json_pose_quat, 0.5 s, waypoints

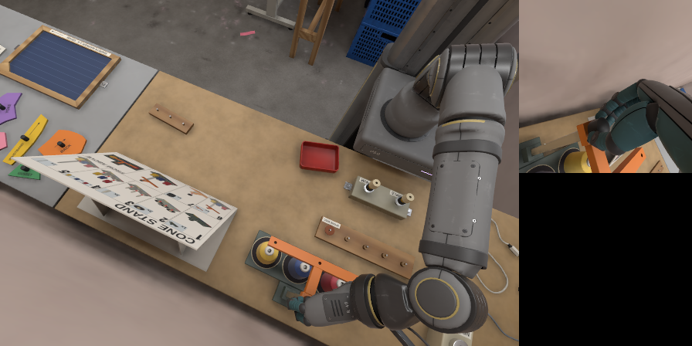R 624 -131 268, 0 -6 -100, 53 -84 5, 15, tips 12 24 104, 18 52 105, 3 53 105. Base. Camera 620 -254 761, -35 -10 -93, -40 92 5
{"arm": {"position": [0.624, -0.131, 0.268], "rotation": [0.030, 0.960, 0.277, -0.010], "gripper": 0.015, "thumb": [0.012, 0.024, 0.104], "index": [0.018, 0.052, 0.105], "middle": [0.003, 0.053, 0.105]}, "base": [0.000, 0.000, 0.000]}

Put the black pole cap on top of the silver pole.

{"arm": {"position": [0.624, -0.131, 0.265], "gripper": 0.001, "thumb": [0.012, 0.026, 0.104], "index": [0.018, 0.051, 0.104], "middle": [0.003, 0.052, 0.104]}}
